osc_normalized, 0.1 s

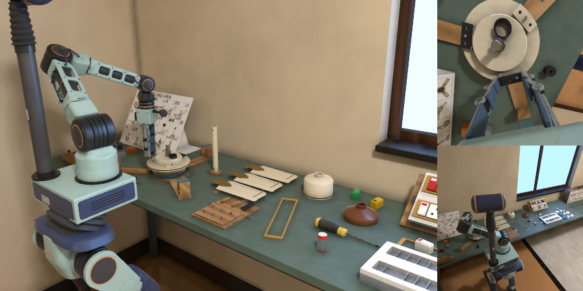R 416 222 106, 0 0 -100, -86 -50 0, 51. Base. Camera -651 -1167 689, 69 65 -31, 67 -74 -3

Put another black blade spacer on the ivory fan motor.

[0.006, -0.001, -0.012, 0.000, 0.000, 0.000, 0.32, 0.000, 0.000, 0.000]
